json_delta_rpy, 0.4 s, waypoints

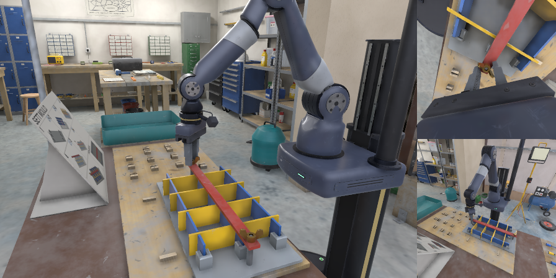R 489 -35 93, 0 0 -100, 66 75 0, 30. Base. Camera 664 752 434, -26 -91 -32, -96 28 1

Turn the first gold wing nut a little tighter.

{"arm": {"position": {"x": -0.8, "y": 0.1, "z": 0.1}, "grip": 0.02}, "base": {"forward": -0.1, "left": 0.1, "turn_left": 0.0}}
